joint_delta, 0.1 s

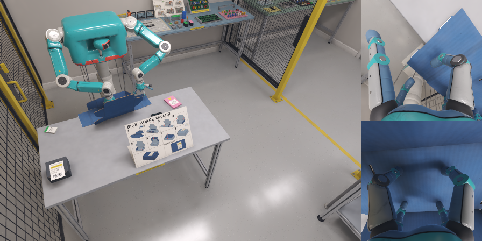R joints 44 14 -65 81 45 -86 23, 388 -44 865, 1 0 -100, 71 70 1, 99, tips 0 -56 123, 56 0 123, 0 57 123, -56 0 123. L joints 51 49 -87 112 -125 75 83, 326 232 882, 0 10 -100, 100 5 0, 47, tips 0 30 111, 92 0 112, 0 -30 111, -94 0 110. Torso joints 612. Base. Camera 1775 -200 2185, -59 33 -74, 44 90 5

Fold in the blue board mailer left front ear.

R495496489490489508502500t500500500i507500500m500500500r498500500 L527432504455519520518500t500500500i503500497m500500501r498500498 T499 B500500500
